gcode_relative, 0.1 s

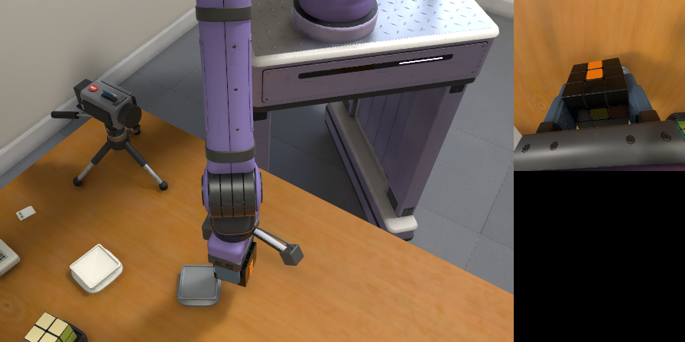R 736 -387 853, -1 0 -100, 86 -50 -1, 57. Camera 1165 -444 1584, -63 14 -76, 20 98 1

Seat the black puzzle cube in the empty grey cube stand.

G91 G1 X-3.3 Y-13.0 Z-1.0 A0.0 B0.0 C3.4 S46.0
